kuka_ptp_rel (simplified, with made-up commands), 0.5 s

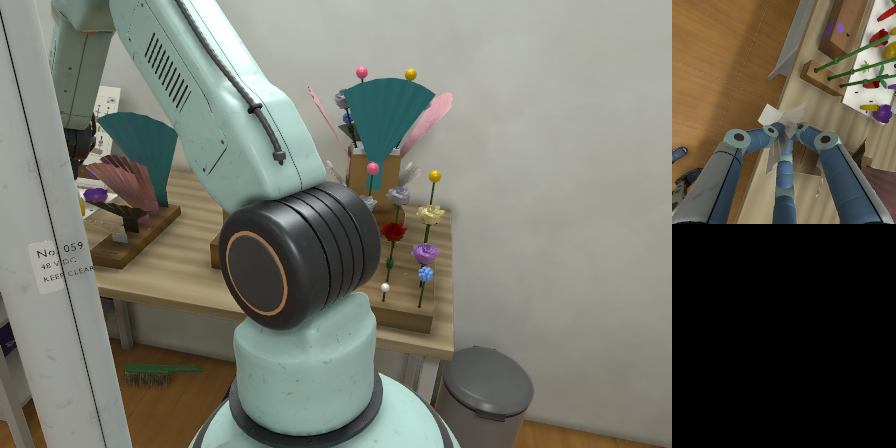R joints -16 35 102 22 6 44, 577 193 83, 45 20 -87, 61 -78 14, 0, tips 0 -7 146, 4 4 146, -5 4 145. Torso joints 273. Base. Camera -376 212 570, 71 -51 -47, -55 -83 7

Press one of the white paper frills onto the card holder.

PTP_REL {A1 2.27, A2 -0.58, A3 -3.70, A4 -23.04, A5 19.36, A6 31.70}
GRIP(46.0)
